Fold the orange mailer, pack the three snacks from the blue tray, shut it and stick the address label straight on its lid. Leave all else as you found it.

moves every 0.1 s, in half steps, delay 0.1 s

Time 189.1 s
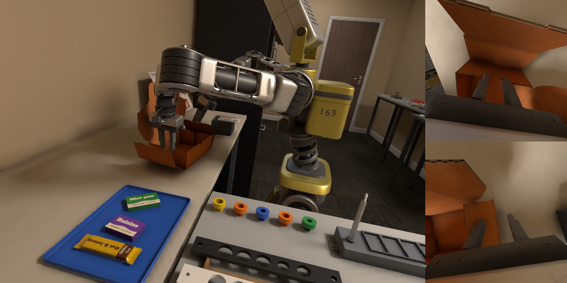C520 R485580522458591501532514594049e550510576 L465587458505599513408499538030e482511385

R472540450497494521500
R476540455510500515505
R484540465521508508500 L499514497
R492538479525516501494e437510438 L499512497
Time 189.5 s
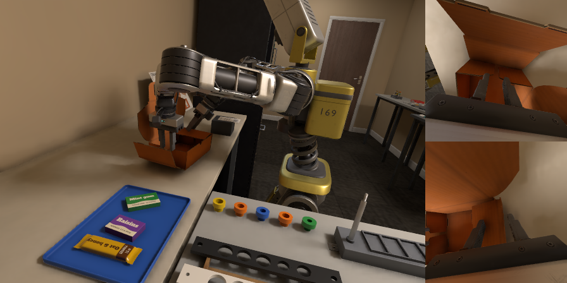C520 R480586513446584498527519594055e543516572 L465587458505599513408499538030e482511385

R500534496527518493500 L499510497
R507530509528518491500
R510528515527516490500 L501512498
R509526517522516490487
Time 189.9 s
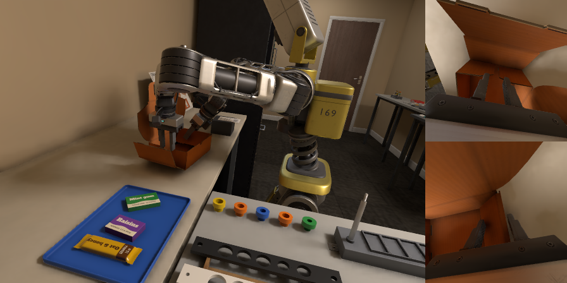C520 R480593510449583520538501592049e532517560 L465587458505599513408500539030e482511384

R508520519517514491500
R508514519514510492488
R504512516
R502516515505504496490
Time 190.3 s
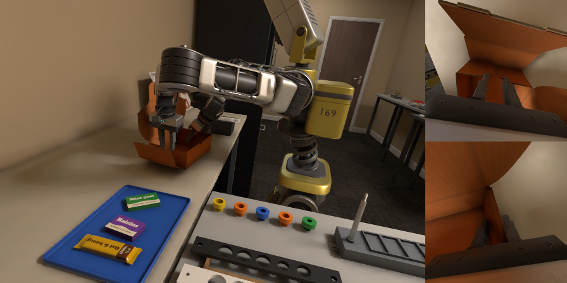C520 R481596513455582535546488588031e528518554 L465587458505599513408499538030e482511384

R501516514505504496490
R500516512506502494490
R498516511503500495490
R499516509498498496490
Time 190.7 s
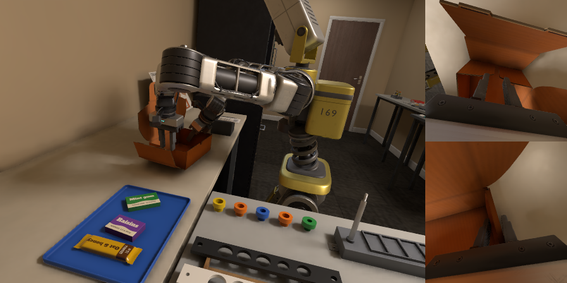C520 R482596514454582535545488588022e529518556 L465587458505599513408499538030e482511384

R499516506491494499490
R498516503487492502491
R498514503491494499493
R500512504498500499494
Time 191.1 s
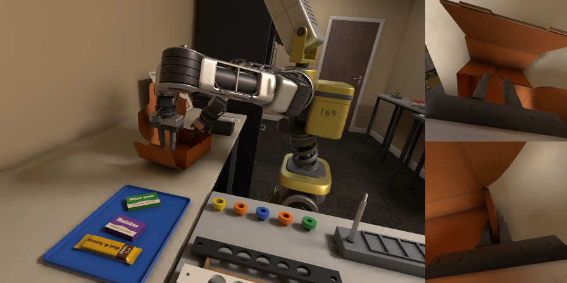C520 R481597514450583524540497592010e532519561 L465587458505599513408499538030e482511384

R499510506502502497495
R499510506504504498495
R499512506504504498497
R499522506501502498500
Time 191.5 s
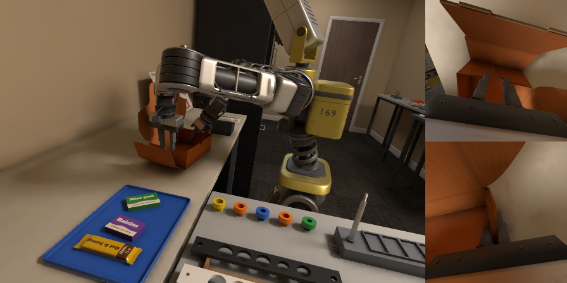C520 R481597514450583523539498592009e532519561 L465587458505599513408499538030e482511384

R499536506498500499500
R499552506498500499508
R500562507
R499548506
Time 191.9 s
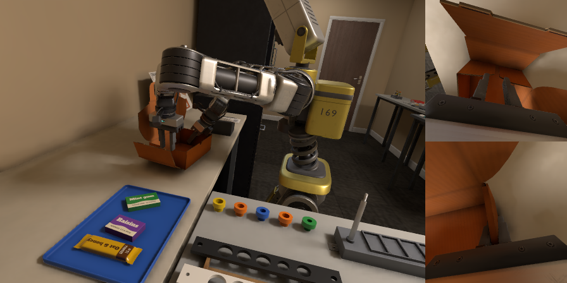C520 R482600513451585521539500592010e533521562 L465587458505599513408499538030e482511385

R498542508
R495526509
R495514509
R495512509
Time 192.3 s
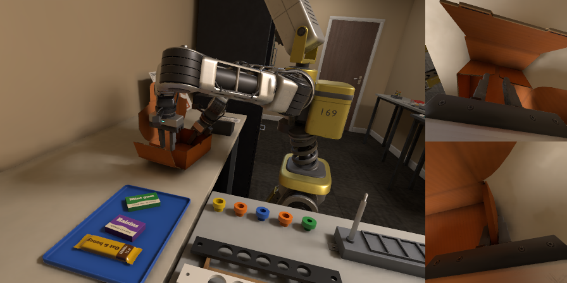C520 R482600513452586520539500592010e533521562 L465587458505599513408499538030e482511385

hold
R496512507
hold
R496514507504500505490 L501506498498500499505
R495516509 L505474496
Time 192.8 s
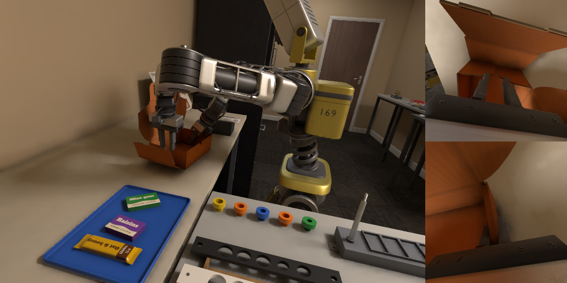C520 R482600513451585520539500592010e533521562 L465586458505599513408500538032e482511384

R493520512 L508444491497504501504
L503438490493522508500e510464495
L500454488485544514500
L498466487478554517500
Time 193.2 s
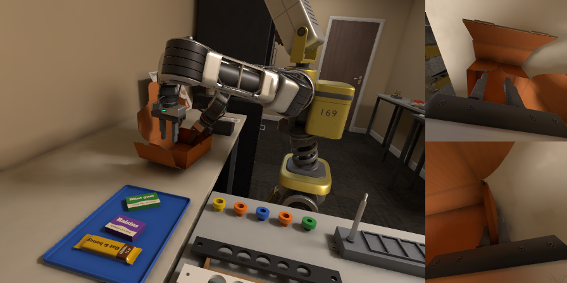C520 R482600513451585520538500592009e533521562 L467575455501600507415497553036e484505384

L498468485477556519503
L494472480477558519500
L488474477479558520500
L483480471484558516500e513484482
